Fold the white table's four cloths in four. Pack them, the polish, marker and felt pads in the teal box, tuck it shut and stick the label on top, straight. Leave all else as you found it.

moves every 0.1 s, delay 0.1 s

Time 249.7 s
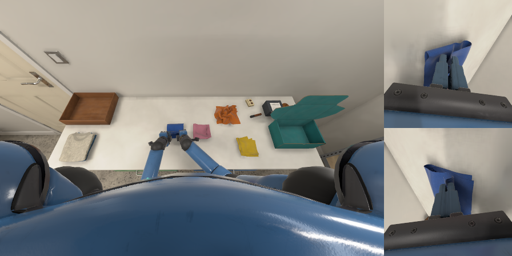C563 R479718351476570568506571430003e543650256 L457718350511570571493429570009e444650233 E500563

R500503495 L500504495
hold
hold
hold
R501500499 L500500498
R501500497501501500510 L500500496500499500504
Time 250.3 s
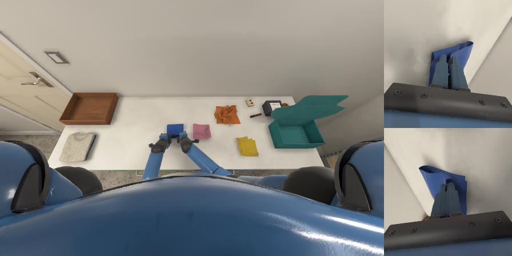C563 R479719350475569568507572430003e544650255 L457719348511569572494428570009e443650231 E500563

R500499496501501500507
R500499497500500500516 L500499498500500501510
R501499499 L500499498
R501499500500500500526 L500499499500500500515
R500498499 L500498499
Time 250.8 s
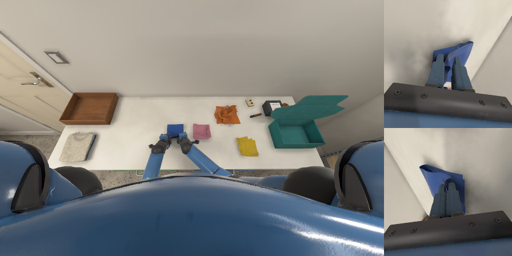C563 R479719349476568569506572431012e544650254 L457719347510569572494428569019e443650230 E500563

R500498498 L500498498
R500498496499500500500 L500498496499500500500
R499498494497500500500 L500498494498500500500
R499497491497500500500 L500497491497500499500
R500497489497500500500 L500497489497500499503
